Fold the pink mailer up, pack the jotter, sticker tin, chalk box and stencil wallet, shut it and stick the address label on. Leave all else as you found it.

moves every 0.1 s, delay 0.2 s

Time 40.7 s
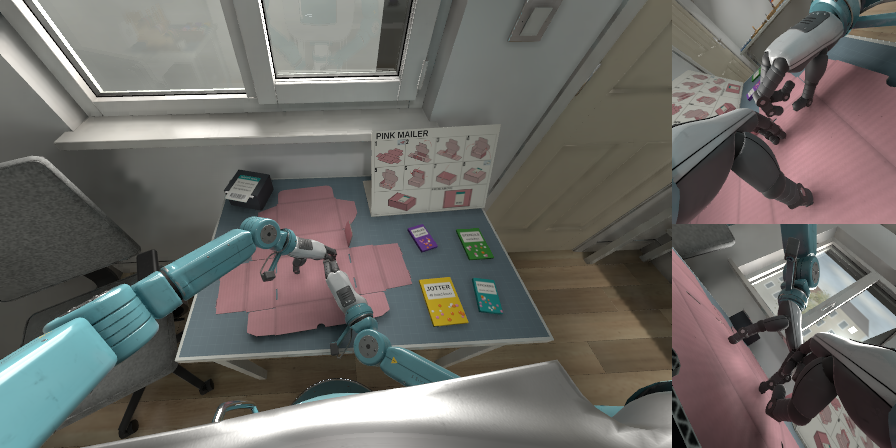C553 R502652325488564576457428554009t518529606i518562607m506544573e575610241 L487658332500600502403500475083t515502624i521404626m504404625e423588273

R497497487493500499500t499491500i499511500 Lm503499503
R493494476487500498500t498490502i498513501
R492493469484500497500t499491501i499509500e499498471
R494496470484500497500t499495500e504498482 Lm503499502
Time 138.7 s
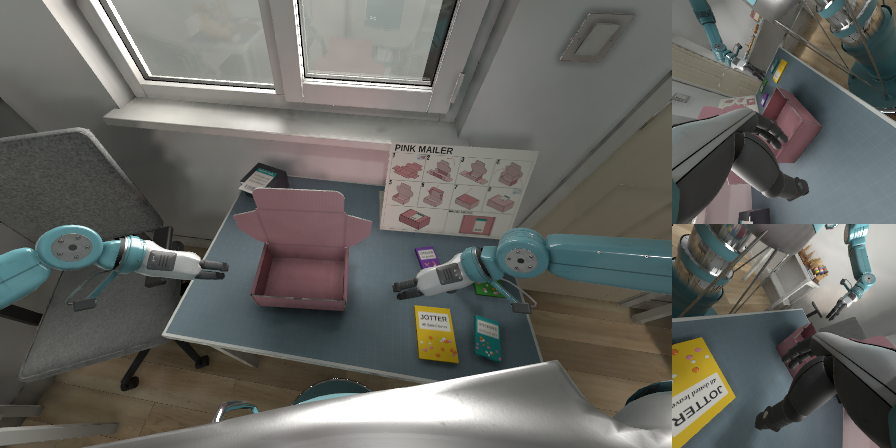C553 R554636301496598517401498490093t515493624i521601626m504601625e631551267 L428625312501594534400499503062t515492625i521414625m504415625e373560238

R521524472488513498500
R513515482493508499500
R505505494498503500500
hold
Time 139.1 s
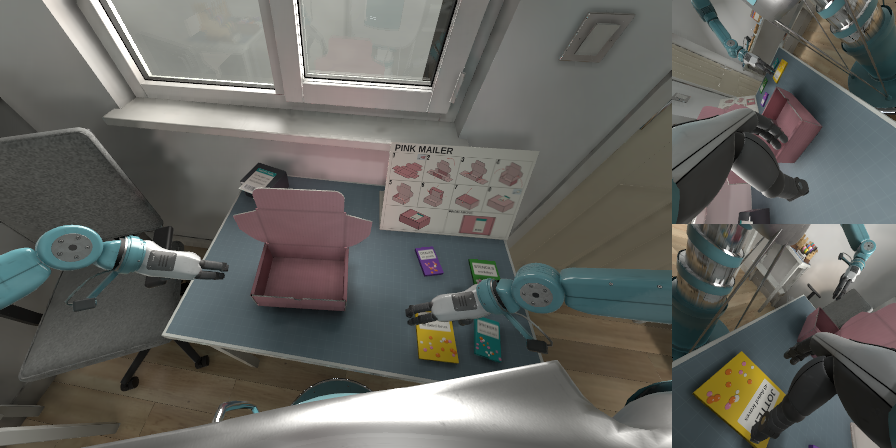C553 R563647289500600501400500510096t515488623i521606624m504606625e633551263 L428625312501594534400499503062t515492625i521414625m504415625e373560238

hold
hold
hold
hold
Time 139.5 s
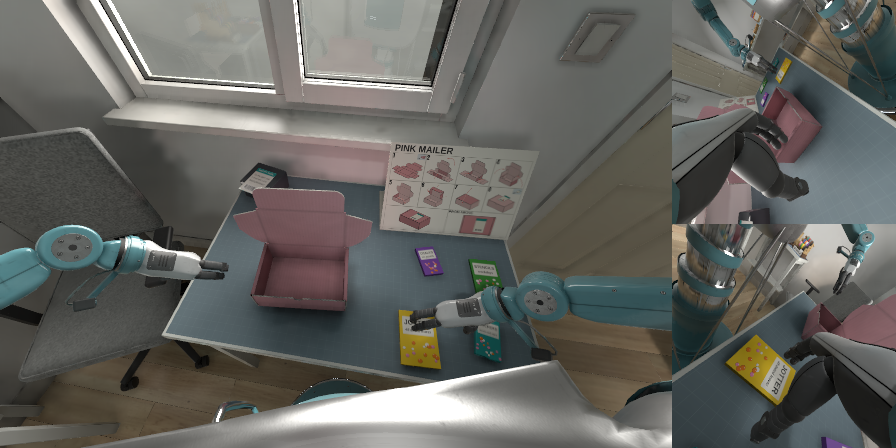C553 R563648288500600500401500511096t515487623i521606624m504606625e633551262 L428625312501594534400499503062t515492625i521414625m504415625e373560238

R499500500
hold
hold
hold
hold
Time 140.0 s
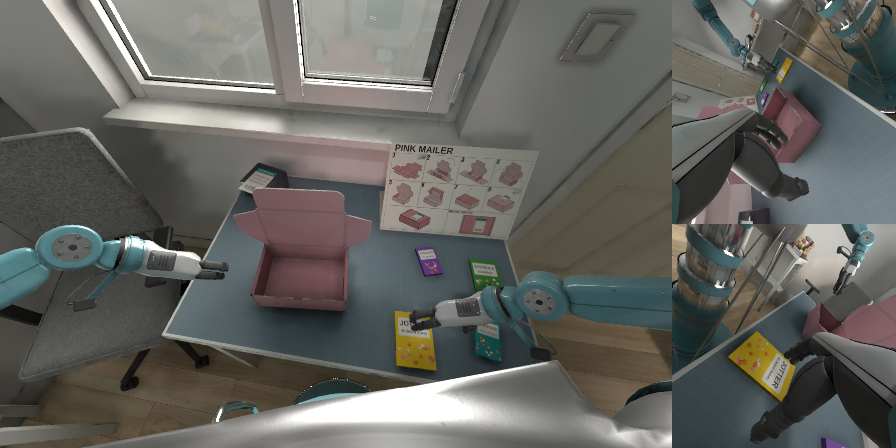C553 R563648288500600500401500510096t515487623i521606624m504606625e633551263 L428625312501594534400499503062t515492625i521414625m504415625e373560238

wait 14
R487500497
R474500493
R469499491499501500500
R471499492
R482500495
